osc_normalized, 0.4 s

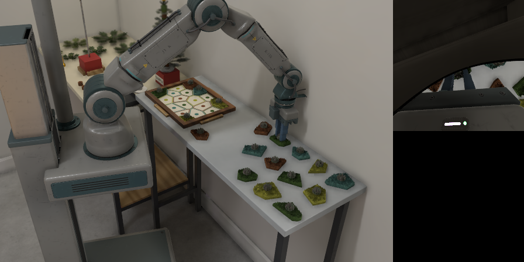R 627 16 808, 0 0 -100, 11 -99 0, 21. Camera 96 -1091 1621, 17 81 -55, 98 -21 -1

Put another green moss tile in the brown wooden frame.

[-0.012, 0.021, 0.140, 0.000, 0.000, 0.000, 0.67]
